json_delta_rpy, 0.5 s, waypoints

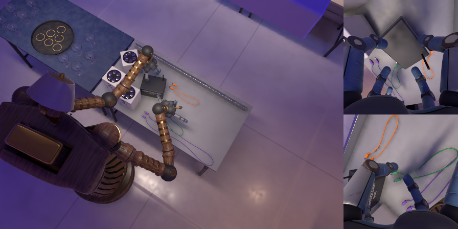R 579 -439 976, 49 -19 -85, -81 27 -53, 24, tips 0 -22 179, 146 0 157, 0 22 179, -146 0 157. L 748 -157 1031, 0 0 -100, 96 28 0, 95, tips 0 63 179, 52 0 179, 0 -52 179, -54 0 179. Base. Camera -162 -663 2877, 34 10 -93, 41 -91 5

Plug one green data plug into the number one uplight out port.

{"right": {"position": {"x": 0.7, "y": 1.8, "z": 0.4}, "rotation": {"roll": -0.1, "pitch": 0.1, "yaw": -0.1}, "thumb": {"thumb_x": 0.0, "thumb_y": 0.2, "thumb_z": 0.4}, "index": {"index_x": 0.7, "index_y": 0.0, "index_z": 0.0}, "middle": {"middle_x": 0.0, "middle_y": 0.3, "middle_z": 0.1}, "ring": {"ring_x": -0.7, "ring_y": 0.0, "ring_z": 0.0}}, "left": {"position": {"x": 0.7, "y": 2.3, "z": 0.7}, "rotation": {"roll": -0.1, "pitch": 0.1, "yaw": 0.0}, "grip": 0.26, "thumb": {"thumb_x": 0.0, "thumb_y": -24.5, "thumb_z": 0.0}, "index": {"index_x": -23.0, "index_y": 0.0, "index_z": 0.2}, "middle": {"middle_x": 0.0, "middle_y": 22.6, "middle_z": 0.2}, "ring": {"ring_x": 24.4, "ring_y": 0.0, "ring_z": 0.2}}, "base": {"forward": -13.4, "left": -7.4, "turn_left": 11.1}}
